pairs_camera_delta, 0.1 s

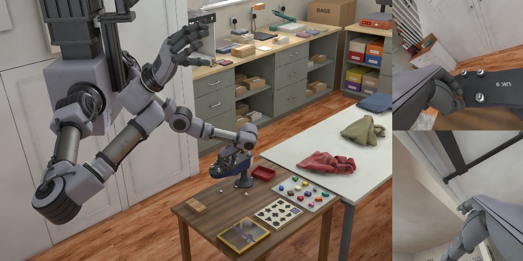R 19 -204 958, 97 -23 5, -9 -59 -80, 96, tips 15 -12 123, 26 105 124, 5 106 125, -16 106 122, -40 102 103. L 151 169 1919, 6 88 47, 96 8 -27, 12, tips 15 -32 125, 21 -58 125, 5 -60 127, -12 -43 55, -28 -40 51. Base. Camera 1232, -7 -89 -46

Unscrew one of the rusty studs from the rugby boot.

R: position x=+0 y=+0 z=+0 index index_x=+0 index_y=+0 index_z=+0 ring ring_x=+0 ring_y=+0 ring_z=+0 | L: position x=-1 y=+1 z=+0 rotation rx=-0.1 ry=+1.4 rz=+0.5 grip=-1 thumb thumb_x=+0 thumb_y=-1 thumb_z=+0 index index_x=+0 index_y=-1 index_z=+0 middle middle_x=+0 middle_y=+0 middle_z=+0 ring ring_x=+0 ring_y=+1 ring_z=+1 little little_x=+0 little_y=+0 little_z=+0 | base forward=+0 left=+0 turn_left=+0.0
